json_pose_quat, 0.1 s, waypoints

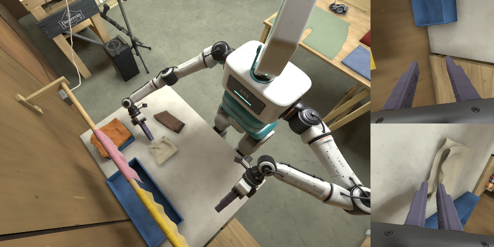R 550 -275 37, 5 82 -57, -18 57 80, 16. L 505 269 288, 77 2 -64, -64 -2 -77, 49. Base. Camera 611 214 1152, -24 -35 -91, -78 62 -4
{"right": {"position": [0.550, -0.275, 0.037], "rotation": [0.063, -0.067, 0.884, 0.458], "gripper": 0.016}, "left": {"position": [0.505, 0.269, 0.288], "rotation": [0.302, -0.652, 0.630, -0.295], "gripper": 0.049}, "base": [0.000, 0.000, 0.000]}

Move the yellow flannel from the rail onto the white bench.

{"right": {"position": [0.546, -0.271, 0.052], "rotation": [0.063, -0.069, 0.885, 0.457], "gripper": 0.021}, "left": {"position": [0.508, 0.270, 0.294], "rotation": [0.302, -0.649, 0.632, -0.296]}}
